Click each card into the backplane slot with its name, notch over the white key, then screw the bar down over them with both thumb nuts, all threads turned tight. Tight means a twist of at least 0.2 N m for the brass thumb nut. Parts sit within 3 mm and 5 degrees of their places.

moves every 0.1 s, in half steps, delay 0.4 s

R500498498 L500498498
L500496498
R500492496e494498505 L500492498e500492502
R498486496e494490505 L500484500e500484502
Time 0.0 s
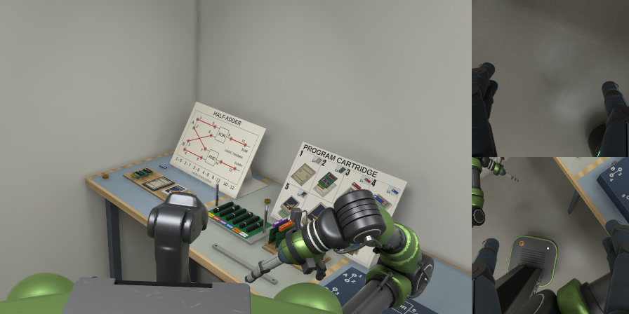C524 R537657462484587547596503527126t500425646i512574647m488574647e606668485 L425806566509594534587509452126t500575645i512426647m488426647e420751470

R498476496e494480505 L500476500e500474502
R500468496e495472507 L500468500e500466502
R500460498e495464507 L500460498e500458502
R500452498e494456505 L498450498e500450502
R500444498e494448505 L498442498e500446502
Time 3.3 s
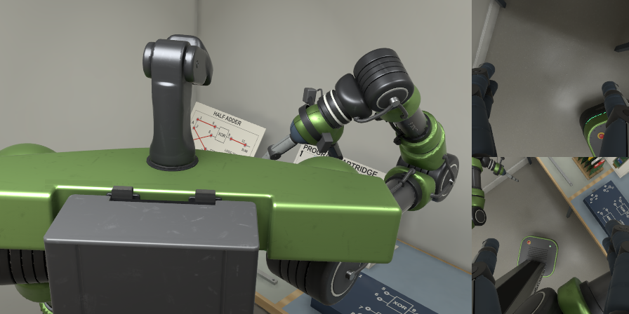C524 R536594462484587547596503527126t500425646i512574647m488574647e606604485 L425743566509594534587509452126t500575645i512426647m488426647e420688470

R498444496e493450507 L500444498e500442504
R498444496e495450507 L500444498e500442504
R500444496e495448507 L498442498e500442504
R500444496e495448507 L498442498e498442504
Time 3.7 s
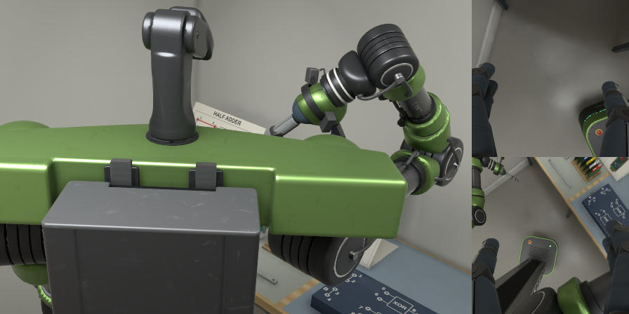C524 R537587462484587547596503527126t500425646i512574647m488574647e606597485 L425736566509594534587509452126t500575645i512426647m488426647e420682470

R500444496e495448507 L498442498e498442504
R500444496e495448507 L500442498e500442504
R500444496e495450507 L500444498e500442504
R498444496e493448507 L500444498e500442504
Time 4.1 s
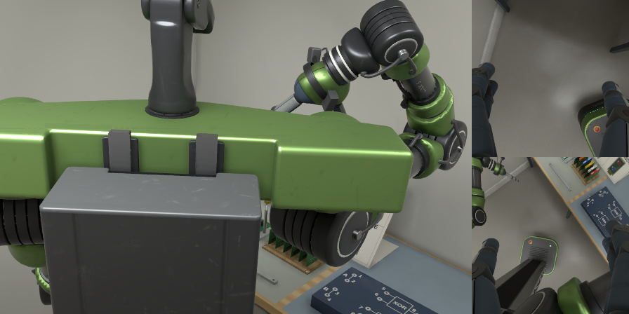C524 R537577462484587547596503527126t500425646i512574647m488574647e606586485 L425726566509594534587509452126t500575645i512426647m488426647e420671470

R498444496e493450507 L500444498e500442504
R498448496e493454509 L500448498e500442504
R500456496e495460507 L498456498e500442504
R500464496e495470507 L498464498e498452504
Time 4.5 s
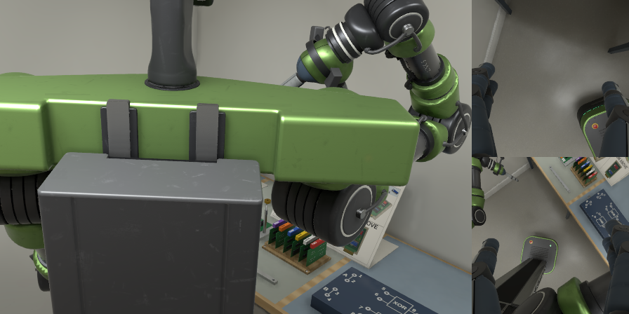C524 R537569462484587547596503527126t500425646i512574647m488574647e606579485 L425718566509594534587509452126t500575645i512426647m488426647e420664470

R500474496 L498474498e498464504
R500482498 L500482498e500478502
hold
hold
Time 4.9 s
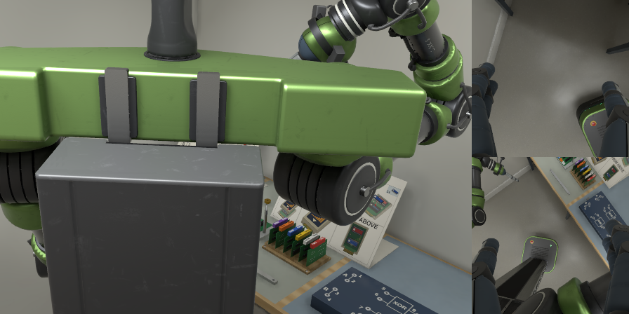C524 R536561462484587547596503527126t500425646i512574647m488574647e606571485 L425710566509594534587509452126t500575645i512426647m488426647e420655470

hold
hold
R497494494 L498494498
R497486494e493490507 L498484498e498486504
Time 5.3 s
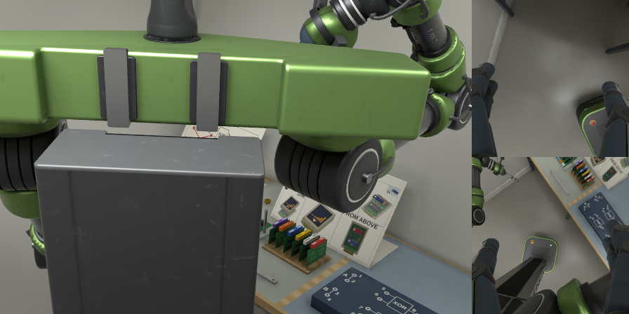C524 R537558462484587547596503527126t500425646i512574647m488574647e606568485 L425707566509594534587509452126t500575645i512426647m488426647e420651470

R498472496e493476507 L498470498e500470504
R500454496e493460507 L500452498e500454502
R500438496e493444507 L500438496e500446502
R500432496e493438507 L500432496e500442502
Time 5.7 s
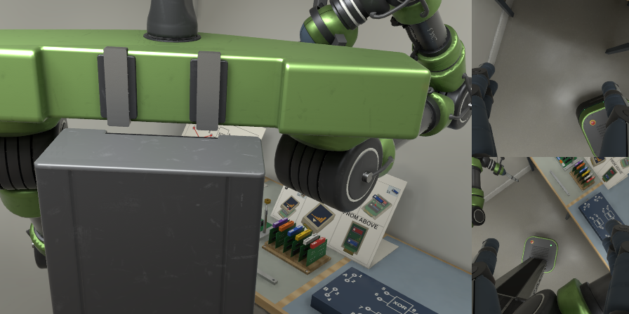C524 R537557462484587547596503527126t500425646i512574647m488574647e606568485 L425706566509594534587509452126t500575645i512426647m488426647e420651470

R500434496e493440507 L500434496e500440504
R498436496e493442507 L500436498e498440504
R498440496e493446507 L498440498e498440504
R498444496e493448507 L498442498e498440504
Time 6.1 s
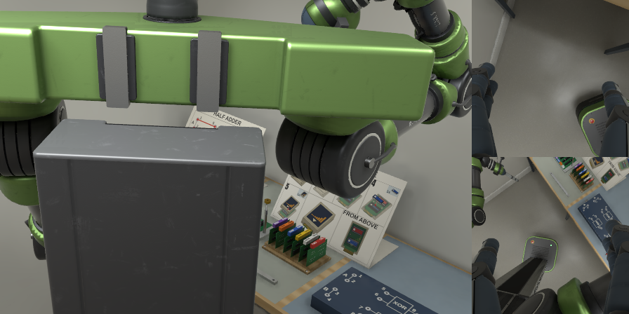C524 R537550462484587547596503527126t500425646i512574647m488574647e606561485 L425699566509594534587509452126t500575645i512426647m488426647e420645470

R500444496e493448507 L498442498e498440504
R500444496e493450507 L500444498e500440504
R500444496e493448507 L500444498e500440504
R500446496e493450507 L500446498e500440504
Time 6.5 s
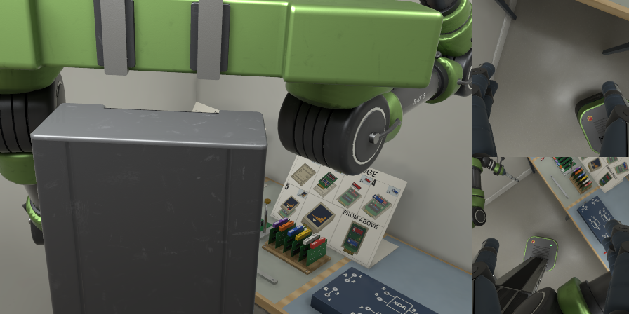C524 R537540462484587547596503527126t500425646i512574647m488574647e606551485 L425689566509594534587509452126t500575645i512426647m488426647e420636470

R498454496e493458509 L500454498e500440504
R498468496 L498468498e500456504
Le500474504
hold
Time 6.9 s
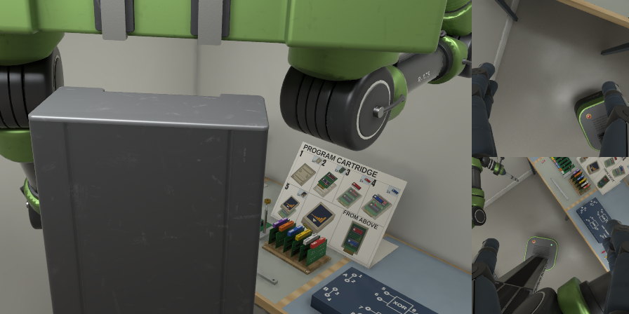C524 R537531462484587547596503527126t500425646i512574647m488574647e606542485 L425680566509594534587509452126t500575645i512426647m488426647e420627470

hold
L500496498
hold
hold
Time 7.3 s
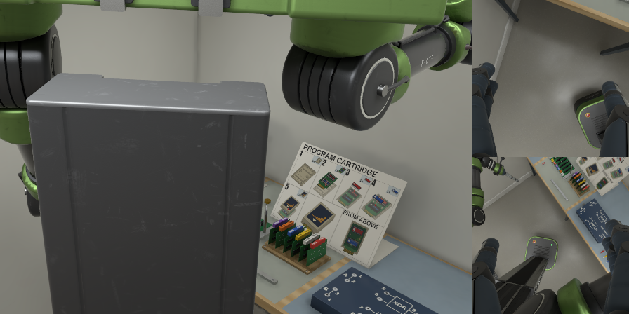C524 R536526462484587547596503527126t500425646i512574647m488574647e606537485 L425676566509594534587509452126t500575645i512426647m488426647e420620470

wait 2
R498500496500498500500
R495500494498496502500
R493500493494492505500
R491500491493488507500
R489500489489484509500
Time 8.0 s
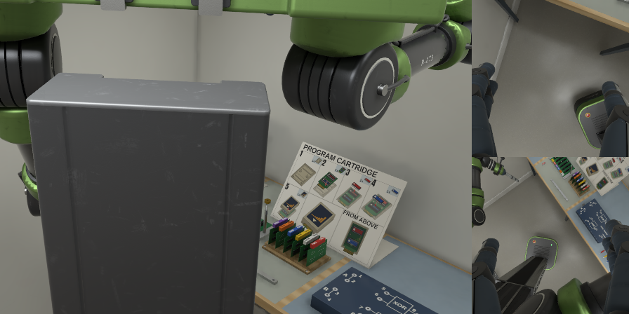C524 R536526462484587547596503527126t500425646i512574647m488574647e606536485 L425675566509594534587509452126t500575645i512426647m488426647e420620470

R487500487487480511500
R486500485485476514500
R484500482484474518500
R482498480480470520500
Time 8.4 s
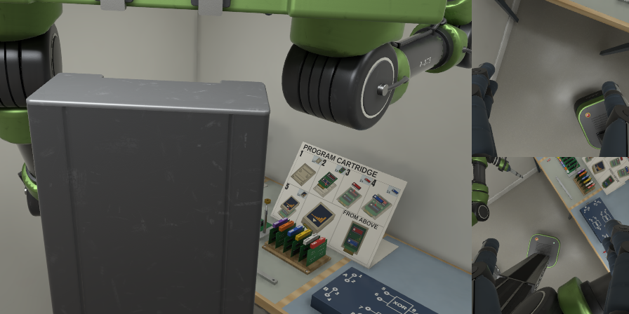C524 R535526462480588544595506531126t500425646i512574647m488574647e606538486 L425675566509594534587509452126t500575645i512426647m488426647e420620470

R482494478478466522500
R482492478474462525500
R483488476473460529500
R485486475471458533500
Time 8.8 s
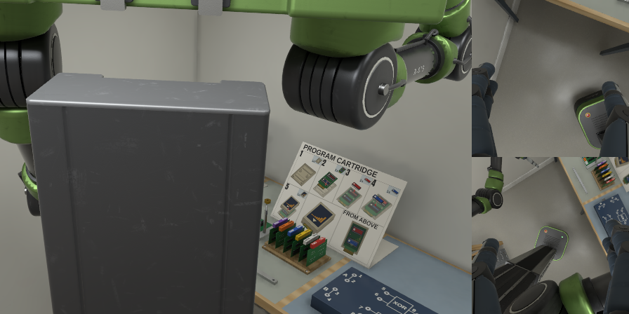C524 R533527460468589533589517542126t500425646i512574647m488574647e603545489 L425675566509594534587509452126t500575645i512426647m488426647e420620470

R488482477468456536500
R492476479464454540500
R496472480462452542500
R503468486459452547500
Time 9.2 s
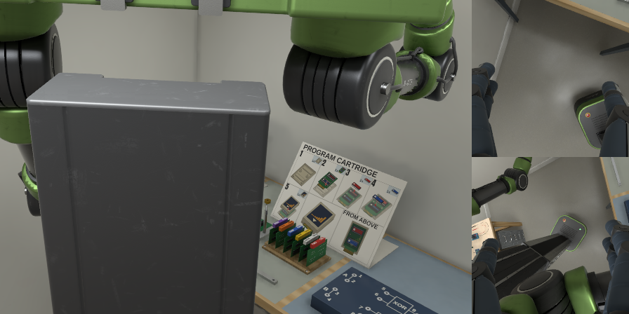C524 R530525456450586512575536556126t500425646i512574647m488574647e597556492 L425675566509594534587509452126t500575645i512426647m488426647e420620470

R507464491455452549500
R514460501451452551500
R519460512447452554500
R525460528443454554500
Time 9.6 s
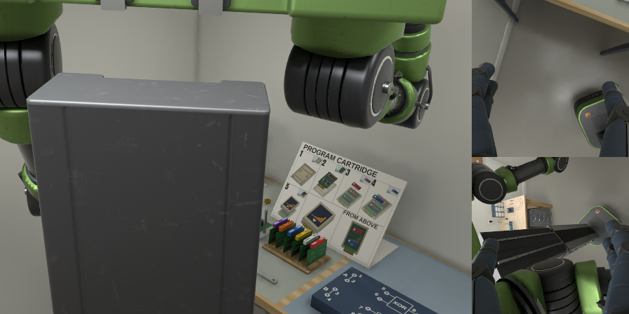C524 R529522452434572481549561562126t500425646i512574647m488574647e588572494 L425675566509594534587509452126t500575645i512426647m488426647e420620470

R531464543438456557500
R534470559434458557500
R536480577427460556500
R534492597423462554500
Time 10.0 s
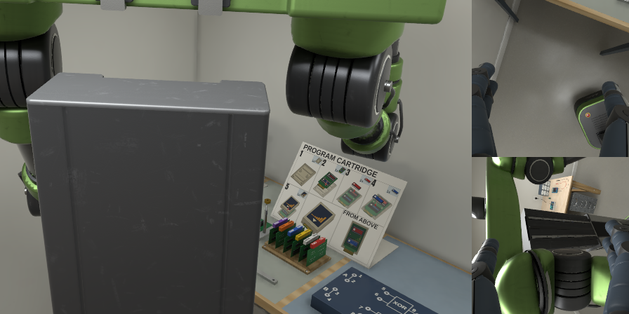C524 R531515452427542446512586550126t500425646i512574647m488574647e576590492 L425675566509594534587509452126t500575645i512426647m488426647e420620470

R530508615417464553500
R524530630413466549500
R513554643408468544500
R502580653403470538500
